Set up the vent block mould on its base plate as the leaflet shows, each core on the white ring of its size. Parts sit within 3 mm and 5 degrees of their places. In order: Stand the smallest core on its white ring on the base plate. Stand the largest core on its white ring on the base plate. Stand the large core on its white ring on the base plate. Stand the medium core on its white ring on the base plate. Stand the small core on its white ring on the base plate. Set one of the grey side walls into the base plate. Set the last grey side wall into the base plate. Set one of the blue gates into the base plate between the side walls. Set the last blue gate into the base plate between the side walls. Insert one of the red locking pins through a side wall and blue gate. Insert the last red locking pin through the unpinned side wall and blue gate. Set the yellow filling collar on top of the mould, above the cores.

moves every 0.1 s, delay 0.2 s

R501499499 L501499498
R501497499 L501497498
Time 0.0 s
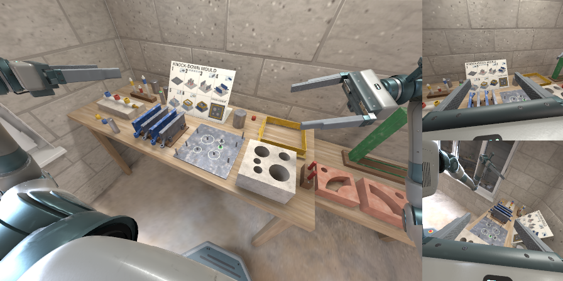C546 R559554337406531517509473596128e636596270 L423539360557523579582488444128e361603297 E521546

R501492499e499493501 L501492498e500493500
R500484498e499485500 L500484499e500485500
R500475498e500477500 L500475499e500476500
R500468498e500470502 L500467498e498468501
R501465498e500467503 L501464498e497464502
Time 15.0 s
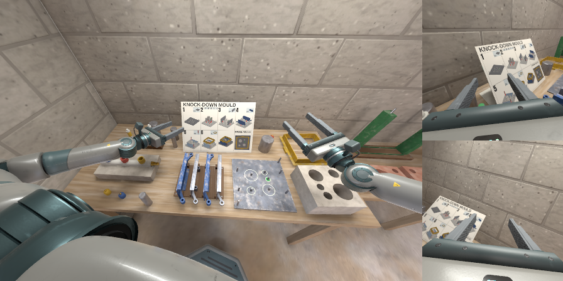C546 R585586365471495596594481528094e659565240 L453624399562523575578490438074e350583294 E521546

R496484501500504499500 L500502508492505502500
R497485501500504499500 L500502506492505501500
R497486501501504499500 L498501506493502502473
R498486502502507499500 L495501504493497503500e503479513
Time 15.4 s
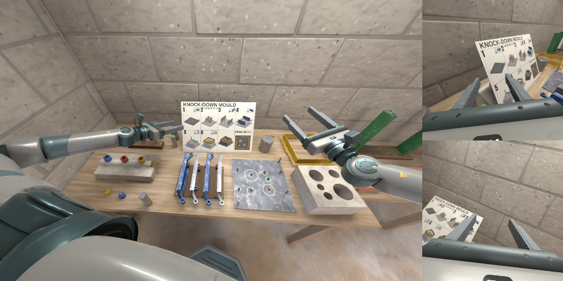C546 R584580366476497597595479523094e659558244 L454626403567532567573485434073e351574302 E521546

R498486503504509499500 L492501501493491504500
R497485503505511500500e490499526 L490502498493487505500
R497484503505513500500e488500530 L489504496493485506500
R497485503504514500500e486499533 L489504492494484507500
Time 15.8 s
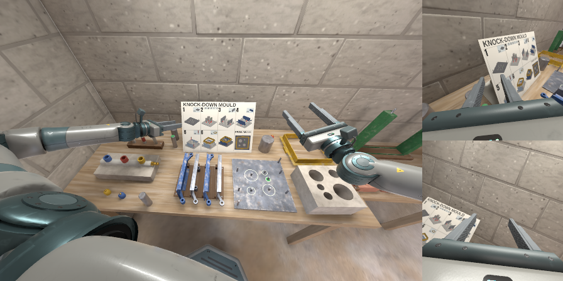C546 R583576368483495598596477516094e658556248 L453626405564539566576482438046e352567306 E521546

R497488503503515500500e484502535 L489503488494482508500
R497490502503515500500e484501535 L489502485495481509500
R497491502502515500500e481504536 L489501483496481509500
R498493501500514501500e480503534 L489500481497482509500
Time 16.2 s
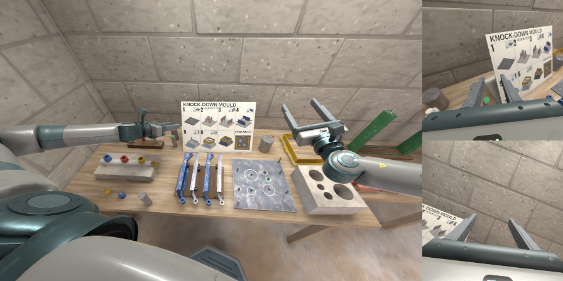C546 R582572369497491600597477501094e654556257 L449627403548548573587484453046e352565307 E521546

R498495501498514501500e479500534 L489499480497482508500
R498497500496514502500 L489498478498482508500
R498498500495514502500 L489498478498482508500
R499498499493512502500 L490500482499485507500
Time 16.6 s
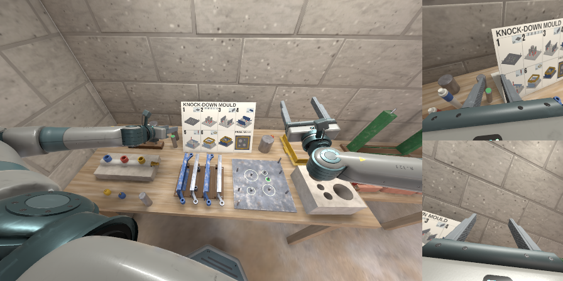C546 R581570370511491599597478487094e648557267 L446628398531554579595490470046e353566308 E521546

R500498499491511502500 L492503487499488505500
R500500498490510503500 L494505491499491504500
R499500498489509503500 L496507493499493504500
R500501497488507504500 L498510496
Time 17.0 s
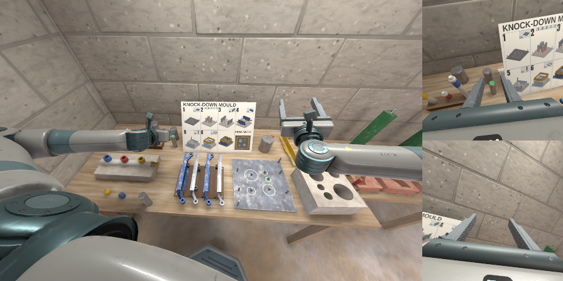C546 R581570370526499597594478475094e643555276 L442628392512557581599497488046e356571311 E521546

R500501497488506504500 L499513500
R501502496487504505500 L500515502
R501502496487504505500 L501514503
R501502495487503505500 L501510502
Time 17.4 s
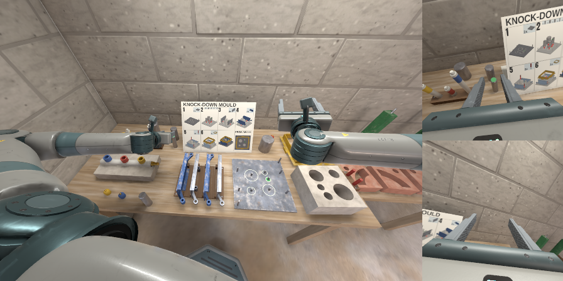C546 R580570370533512594593478470094e639551281 L442632391506558581600500492046e358574313 E521546

R502502494487502505500 L500506501
R502502493487501505500
R503503493487500506500
R503504493487498506500 L501499499
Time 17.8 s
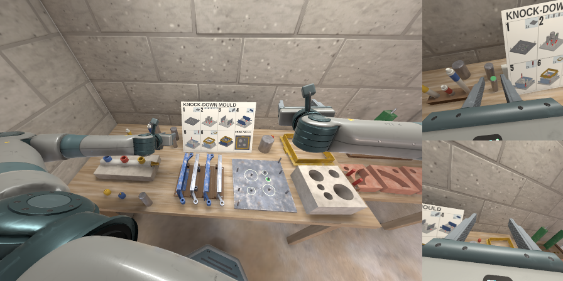C546 R581571369535527590593479470094e638547282 L442636392506558581600500492046e359577313 E521546

R504503493487497506500
R504503492487496506500
R504503491488495506500
R504505491489493506500
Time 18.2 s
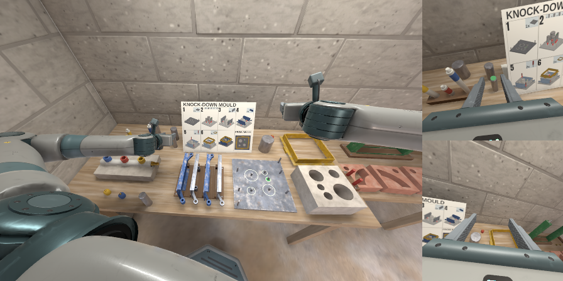C546 R581572367531542585595481475094e639544280 L442636393506558581600500492046e359577313 E521546

R505505490490492506500
R507505490490491506500
R507504490491490506500
R507505490492489506500
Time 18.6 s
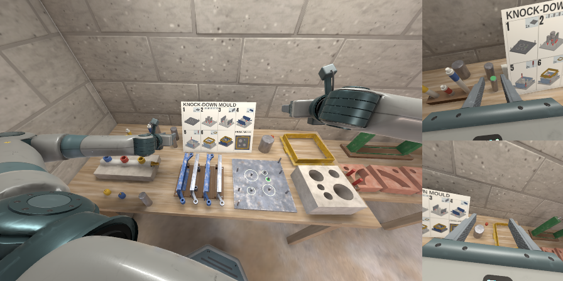C546 R583574365522554581597484484094e644542274 L442636393506558581600500492046e359577313 E521546

R508506489494488506500 L500499499
R509507488495487506500
R510508488496486506500
R511508487498486506500
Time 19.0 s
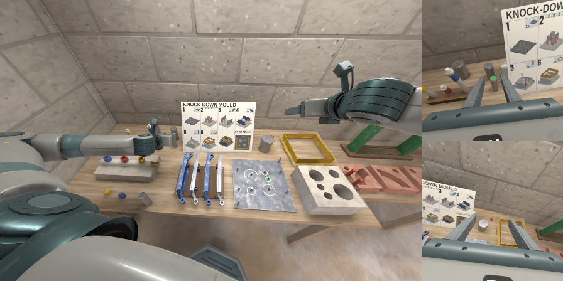C546 R585576362509561578599490496094e649542265 L442636393506558581600500492046e359577313 E521546

R512509487499485506500
R512509486501485506500
R513510486502485505500
R515515485505484505500
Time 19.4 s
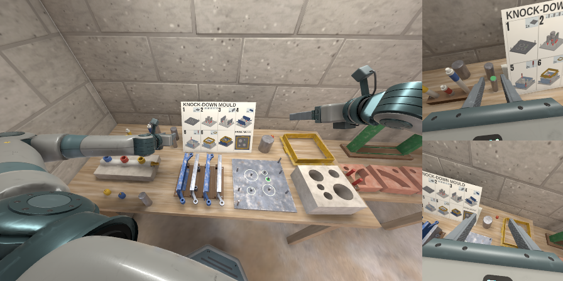C546 R588579359493564577599496512094e656545253 L441636393506558581600500492046e358577313 E521546

R516522485507485504500
R513529488506489503500
R508531492
R503524496502497501500
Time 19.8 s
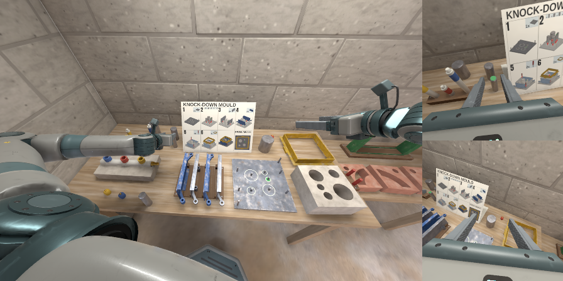C546 R592584355477559577596500528094e661550238 L441636393506558581600500492046e358577314 E521546

R500515498
hold
hold
hold
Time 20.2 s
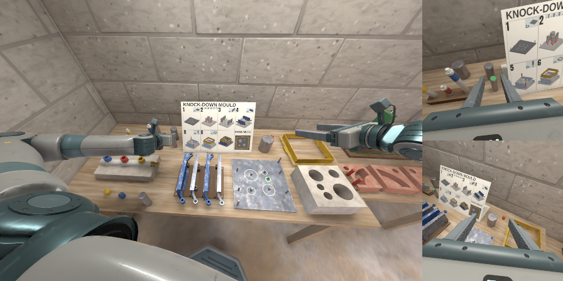C546 R594592353474557578595500532094e662556233 L441636393506558581600500492046e358577314 E521546

hold
hold
hold
R500499499
hold
L500500499
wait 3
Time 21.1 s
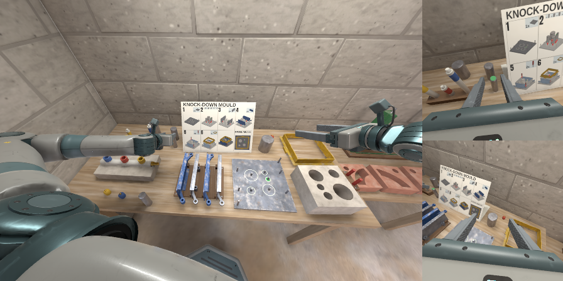C546 R594592353474557578595500532094e662556232 L441636393506558581600500492046e358577314 E521546

L500500500
L500508505501499500500
L501517512
L501529520
L501536525
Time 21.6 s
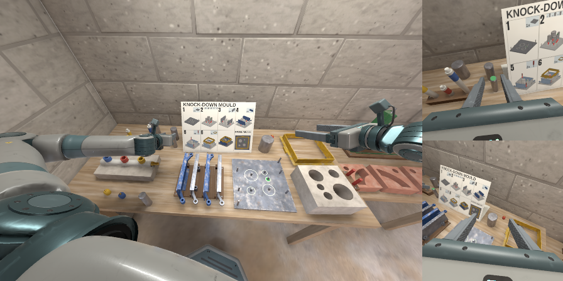C546 R594592353474557578595500532094e662556232 L441637394506557582600500493046e359577314 E521546

L501534524
L501528519
L501517511
L500509505
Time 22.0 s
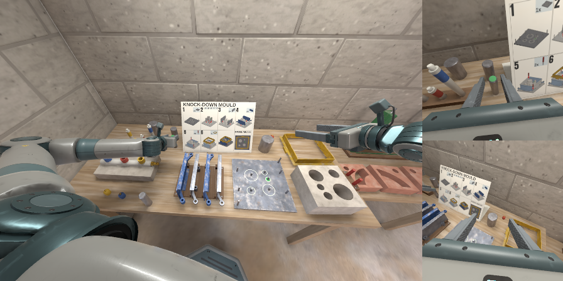C546 R594592353474557578595500532094e662556232 L442648401505557582600500493046e362584316 E521546

hold
hold
hold
L500499500500500500460
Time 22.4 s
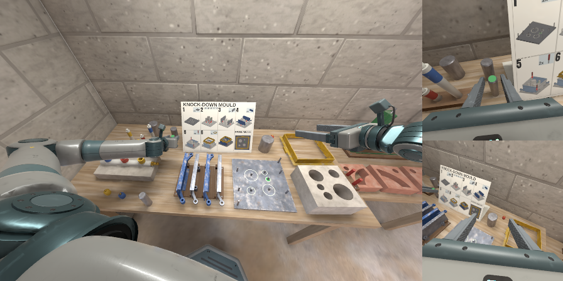C546 R594592353474557578595500532094e662556232 L442651403505557582600500493046e364586317 E521546

L500499500500500500460
L500499499500500500465
L500499499
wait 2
L500490499
L500481499
L500465499
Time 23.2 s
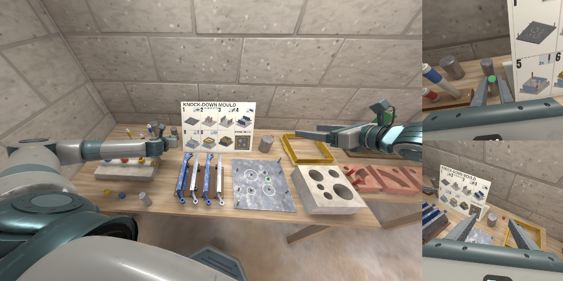C546 R594592353474557578595500532094e662556232 L442651404505557582600500493025e364586317 E521546

L502453498
L506440496e496475506
L511432494
L522430490
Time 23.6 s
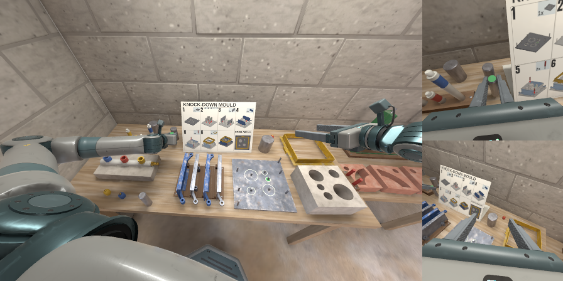C546 R594592353474557578595500532094e662556232 L442646403505558582600500493025e363583317 E521546

L532433485501501499500
L545443479501504500500
L556455474501507500500
L565470471500510500500
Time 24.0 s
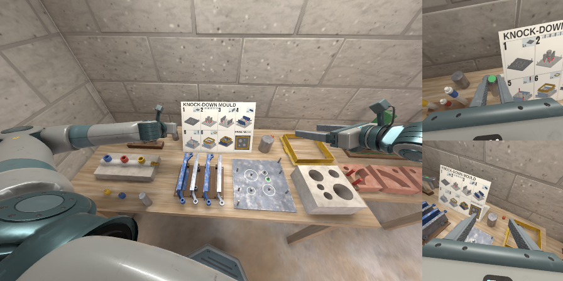C546 R594592353474557578595500532094e662556232 L446626402505558582600500493025e363577320 E521546

L570482469500512500500
L573491469500514500500
L575495469500515499500
L577497470500517499500
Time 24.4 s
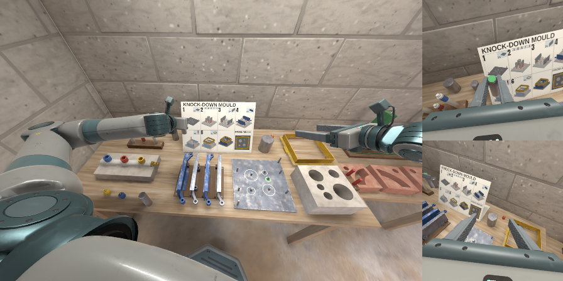C546 R594592353474557578595500532094e662556232 L466612393513558581599500485025e373581330 E521546

L577497470500518499500
L576498469501518500500
L575498466501519500500
L574498462500519500500
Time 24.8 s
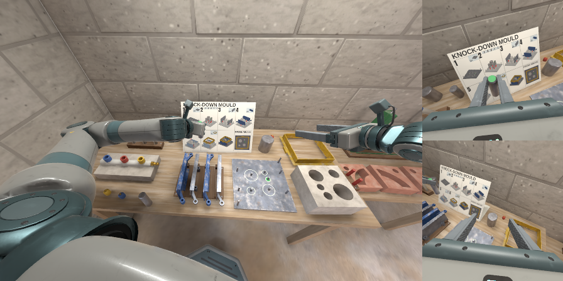C546 R594592353474557578595500532094e662556232 L487611385524558578596500470025e389588339 E521546

L573499460500519499500
L572499460500519499500
L572501461500518499500
L572502462500518500500
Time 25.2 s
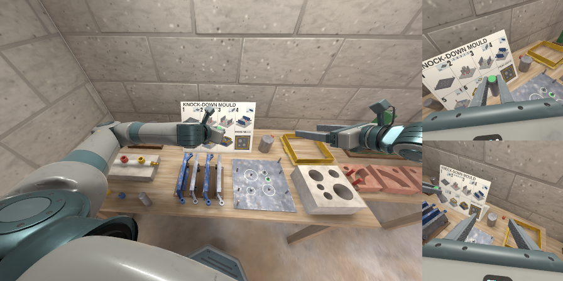C546 R594592353474557578595500532094e662556232 L513611373541557571587500450025e406594346 E521546

L572505463500517500500
L572508464500516500500
L571511465500515499500
L570517465500513499500
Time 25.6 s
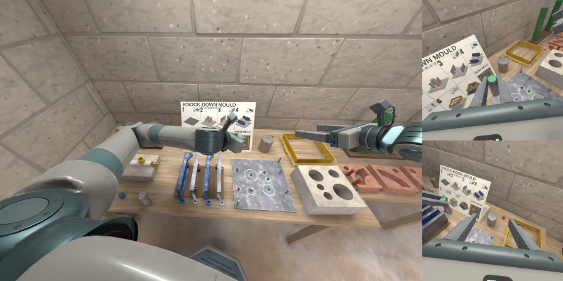C546 R594592353474557578595500532094e662556232 L536612362554557562575500434025e424597351 E521546

L567522467500511499500
L562532469500508500500e552525487
L556540472
L543548478
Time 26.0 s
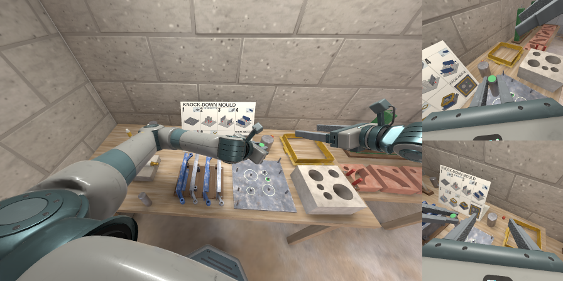C546 R594592353474557578595500532094e661556232 L558617351562557553565500424025e442601351 E521546

L531552484500501499500
L517548490
L507539495
L501525498
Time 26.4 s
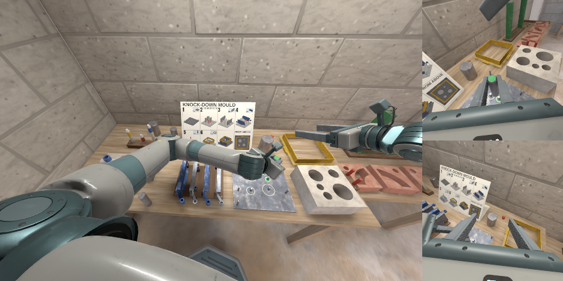C546 R593592353474557578595500532094e661556232 L574631344564557551562500421025e455610345 E521546

L499514499
hold
hold
hold
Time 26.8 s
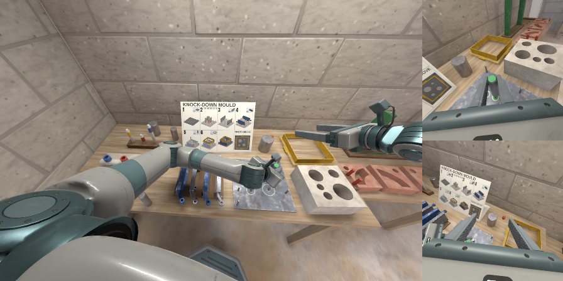C546 R593592353474557578595500532094e661556232 L576641343565557550561499421025e455616341 E521546

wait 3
L497498500
hold
L497498500
hold
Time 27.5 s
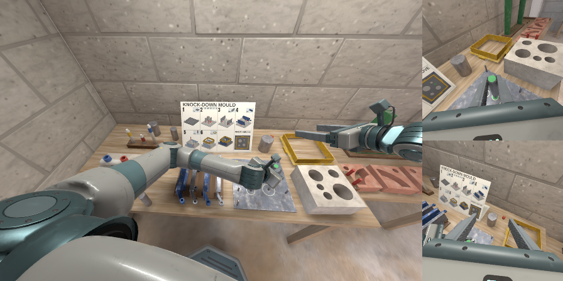C546 R593592353474557578595500532094e661556232 L576642343565557550562499421025e455616341 E521546

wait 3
L498499500
L497501500
L497503500
L498505500
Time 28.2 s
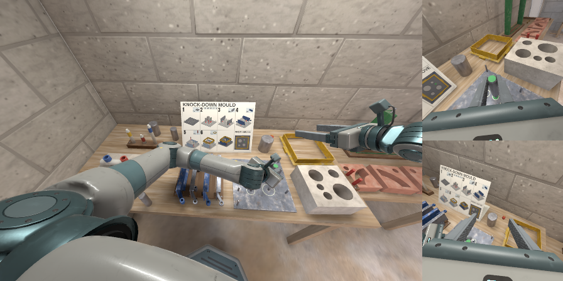C546 R593592353474557578595500532094e661556232 L576642343565557550562499421025e454616341 E521546

L499506500
L499506500
L499506499
L498506499
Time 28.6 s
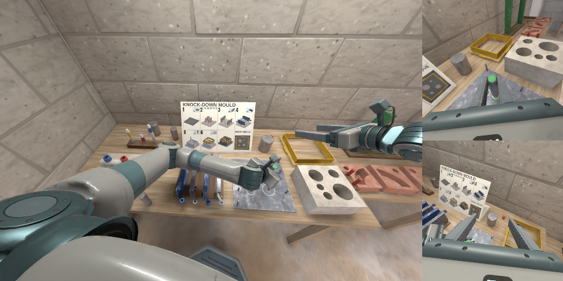C546 R593592353474557578595500532094e661556232 L575644343565557550561499421025e454616341 E521546

L498506499
L498506499
L499506499
L499506499
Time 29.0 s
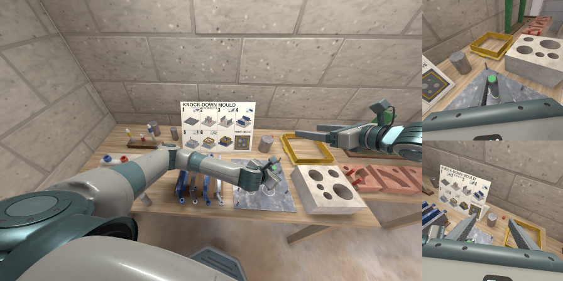C546 R593592353474557578595500532094e661556232 L575646343565557550562499421025e453618340 E521546

L499507499
L499506499
L498506499
L498505500
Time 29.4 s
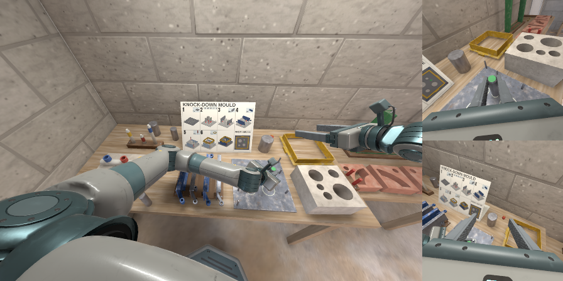C546 R593592353474557578595500532094e661556232 L575649343565557550562499421025e453619339 E521546

hold
L499499500
hold
L499499500
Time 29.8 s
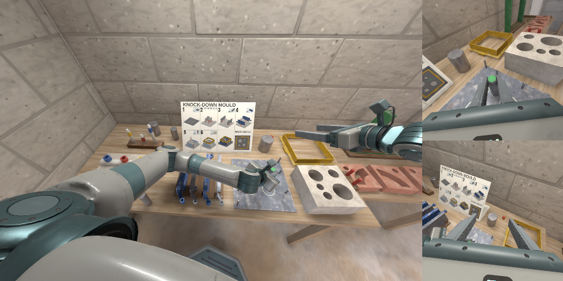C546 R593592353474557578595500532094e661556233 L576649344565557550561499421025e452619339 E521546

hold
hold
hold
L499499500500500500515
hold
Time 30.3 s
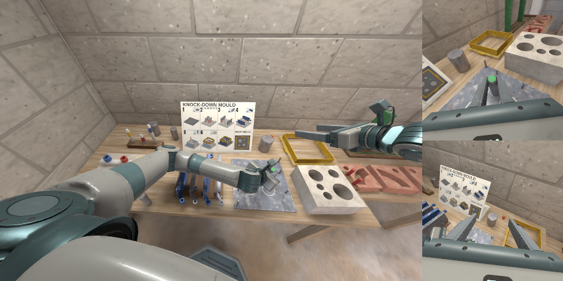C546 R593592353474557578595500532094e661556232 L576649343565557550561499421025e453619339 E521546

hold
hold
L499496499
L498488499
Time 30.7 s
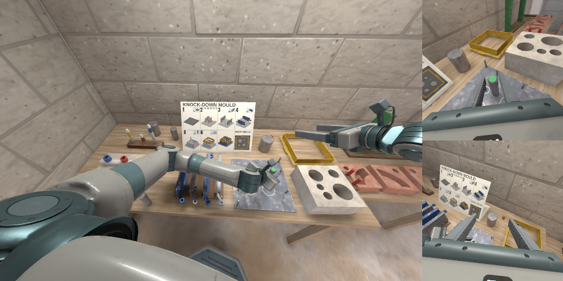C546 R593592353474557578595500532094e661556232 L576649344565557550562499421040e453619339 E521546

L498477499
L496460501500499501500
R498501501 L491447503500497501500
R496508507500501500500 L479439509499495502500
